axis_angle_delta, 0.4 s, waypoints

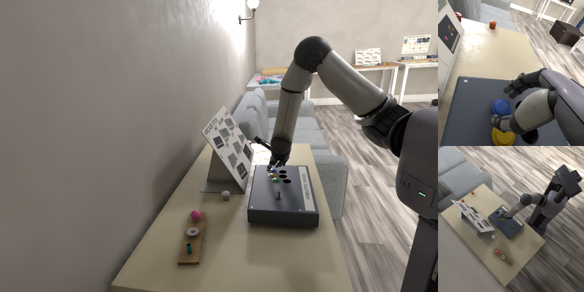R 289 -458 83, 31 -36 -88, -79 -61 -3, 38, tips 13 14 104, 20 64 105, 6 66 106, -8 34 55. Base. Camera 591 413 553, -10 -92 -37, -99 14 -9

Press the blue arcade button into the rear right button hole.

position: 2.1 1.0 0.2; rotation: -0.06 -0.82 0.58 3.0; gripper: 3.8; thumb: 0.0 0.0 0.0; index: 0.0 0.1 0.0; middle: 0.0 0.0 0.0; ring: 0.0 0.0 0.0
base: 0.0 0.0 0.0
